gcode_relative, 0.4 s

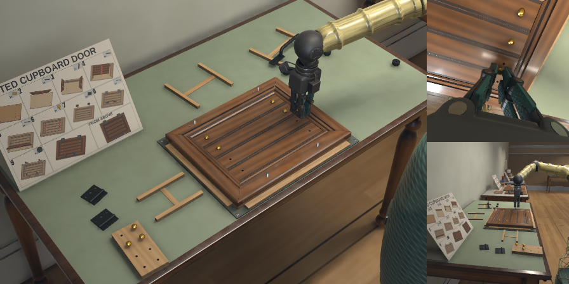R 536 -430 94, 0 2 -100, -47 -89 -1, 13. Base. Camera 201 982 1361, 29 -65 -70, -91 -41 1

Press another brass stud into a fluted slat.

G91 G1 X-2.5 Y-7.0 Z-12.1 A0.0 B0.0 C0.0 S6.7
M100 (base) 0.1 0.0 0.0
